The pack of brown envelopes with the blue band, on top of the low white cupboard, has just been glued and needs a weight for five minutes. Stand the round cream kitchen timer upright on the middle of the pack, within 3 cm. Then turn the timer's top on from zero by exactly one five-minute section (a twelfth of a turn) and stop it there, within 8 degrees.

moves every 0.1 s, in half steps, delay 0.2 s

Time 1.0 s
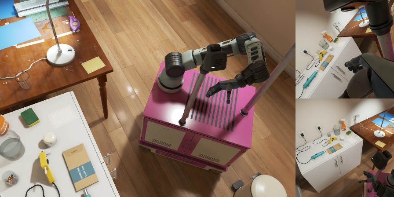C557 R598735404454537419423530557081t513490603i518589604m503590605r489590602l476588586e667756517

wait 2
Ri501500500r500491501l500498501
Rm501500500r500464495l502480506
Ri502500500m502500500r502447472l505455497
Rr502458456l506449473
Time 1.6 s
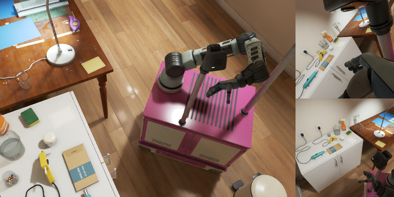C557 R598735404454537419423530557081t513490603i518589604m503590605r489590602l476588586e667756517

Rr502482464l503469461
Rl502491469
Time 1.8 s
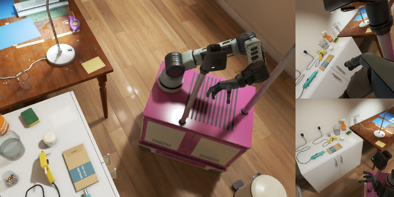C557 R598735404454537419423530557081t513490603i519589604m504590605r489551595l478564591e667756517

Rl500500489
Rr500500496l501500496
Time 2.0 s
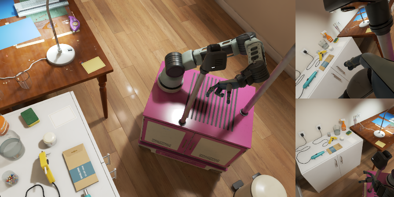C557 R598735404454537419423530557081t513490603i520589604m505590605r491534567l482534572e667756517

R501484496r500500498
R501462491r500500498
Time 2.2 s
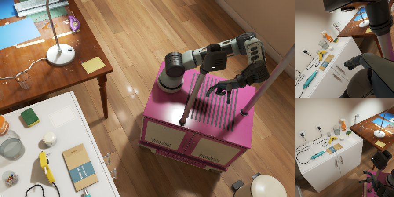C557 R598735404454537419423530557081t513489603i520589604m505590605r491533559l482532552e667756517

R498438488r500500499
R497418482
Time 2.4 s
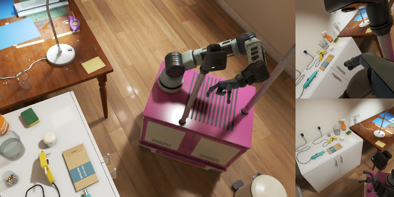C557 R599733403454537419423530557081t513489603i520589604m505590605r492533557l482532551e667755517

R492398480l500501500e456450459
R483382478e443440453
